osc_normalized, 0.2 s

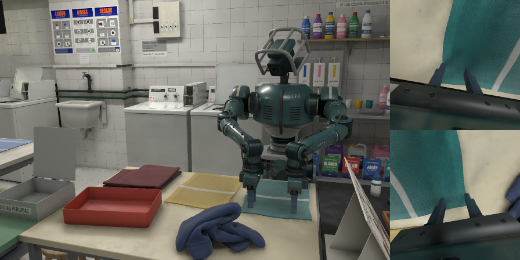R 611 -62 857, -1 0 -100, 100 -1 -1, 45. L 607 89 854, -1 0 -100, -100 -1 1, 45. Base. Camera 1801 116 1397, -93 -31 -22, -31 95 -2

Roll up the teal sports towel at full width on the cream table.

[0.001, 0.007, -0.012, 0.000, 0.000, 0.000, 0.19, 0.002, 0.003, -0.013, 0.000, 0.000, 0.000, 0.19, 0.000, 0.000, 0.000]
